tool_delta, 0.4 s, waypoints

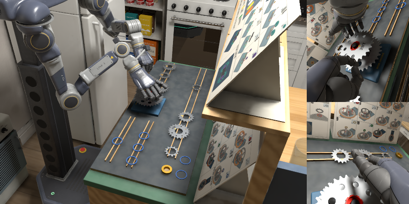R 16 811 1117, 26 96 10, 58 -7 -81, 0, tips 64 96 80, 23 80 105, 5 85 111, -13 78 106, -31 68 91. L -39 807 1258, -2 100 -7, -53 5 85, 0, tips 33 -78 95, 29 -110 121, 5 -40 64, -10 -37 59, -22 -37 55. Base. Camera 899, 2 61 80, 100 -3 0

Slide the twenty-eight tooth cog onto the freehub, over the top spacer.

R501496506500500499500t500500500i500500500m500492497r500497499l500500500 L501498505501500500500t500499500i503485493m500500500r500500501l499500501 B500500500
